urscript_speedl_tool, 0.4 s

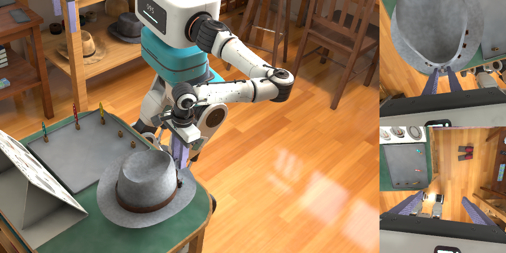R -389 808 1465, 0 100 0, -56 0 83, 128. L 39 1027 1006, 0 100 0, -57 0 82, 28. Base. Camera 1164, 5 66 75, 100 -7 0

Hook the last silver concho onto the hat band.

speedl(in_tool([0.000, 0.000, 0.000, 0.00, 0.00, 0.00]), a=5) # right
rq_move(0) # right
speedl(in_tool([0.001, 0.001, 0.034, 0.00, 0.00, 0.00]), a=5) # left
rq_move(254) # left
set_base([0.000, 0.000, 0.000])
